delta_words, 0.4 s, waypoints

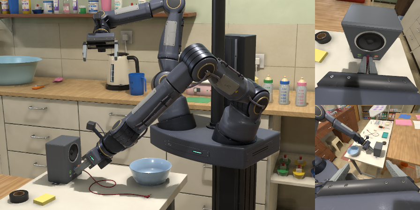R -228 218 1725, 4 58 -81, -100 1 -4, 110. L -268 545 1378, -72 64 28, 35 -1 94, 6. Camera 1404, 0 23 97, 100 2 0

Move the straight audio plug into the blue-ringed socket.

R right 1 near 1 tipaway 0 L right 2 near 1 tipaway 0 open 18
